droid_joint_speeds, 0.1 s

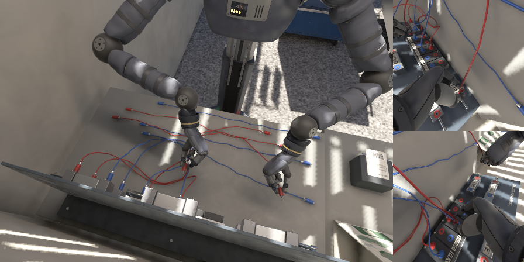R joints 53 38 -86 111 11 -57 -9, 542 -94 145, 70 -34 -62, 23 94 -26, 0, tips 11 36 125, 20 57 127, 7 45 63, -10 43 56, -22 42 51. L joints 21 46 -49 110 16 -50 -43, 540 226 111, 69 43 -58, -25 90 37, 2, tips 16 -35 124, 17 -58 126, 7 -45 62, -10 -43 56, -22 -42 51. Torso joints 864. Base. Camera 780 11 848, -46 -13 -88, -24 97 -1

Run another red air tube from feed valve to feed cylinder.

[0.18, -0.45, -0.24, -0.84, 0.49, 0.72, -0.63, 1.00, 0.009, 0.002, -0.002, 0.000, 0.000, 0.000, 0.000, 0.000, 0.000, 0.000, 0.000, 0.000, 0.000, 0.000, 0.000, 0.62, 0.09, -0.43, -0.56, 1.12, 0.42, -1.11, 1.00, 0.000, 0.000, 0.000, 0.000, 0.000, 0.000, 0.000, 0.000, 0.000, 0.000, 0.000, 0.000, 0.000, 0.000, 0.000, -0.001, 0.000, 0.000, 0.00]
